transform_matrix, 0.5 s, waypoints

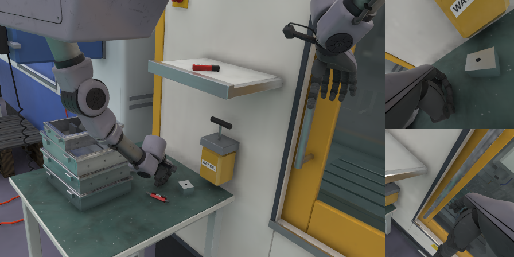R 446 -292 456, 0 0 -100, 100 0 0, 96, tips 15 -12 123, 26 105 124, 5 106 125, -16 106 122, -40 102 103. L 451 208 0, -6 16 -99, -95 -30 1, 0, tips 16 -39 109, 21 -50 110, 5 -43 74, -11 -40 66, -27 -38 60. Base. Camera -334 -521 661, 74 56 -37, 63 -77 8
right matrix: 0.000 1.000 0.000 0.446 1.000 0.000 0.000 -0.292 0.000 0.000 -1.000 0.456; gripper: 0.096; thumb: 0.015 -0.012 0.123; index: 0.026 0.105 0.124; middle: 0.005 0.106 0.125; ring: -0.016 0.106 0.122; little: -0.040 0.102 0.103
left matrix: 0.296 -0.953 -0.060 0.451 -0.940 -0.302 0.160 0.208 -0.170 0.009 -0.985 0.000; gripper: 0.000; thumb: 0.016 -0.039 0.109; index: 0.021 -0.050 0.110; middle: 0.005 -0.043 0.074; ring: -0.011 -0.040 0.066; little: -0.027 -0.038 0.060
base: 0.000 0.000 0.000

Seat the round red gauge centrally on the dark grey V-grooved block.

left matrix: 0.296 -0.953 -0.060 0.451 -0.940 -0.302 0.160 0.208 -0.170 0.009 -0.985 0.016; gripper: 0.005; thumb: 0.015 -0.028 0.109; index: 0.023 -0.064 0.109; ring: -0.011 -0.040 0.065; little: -0.027 -0.038 0.058
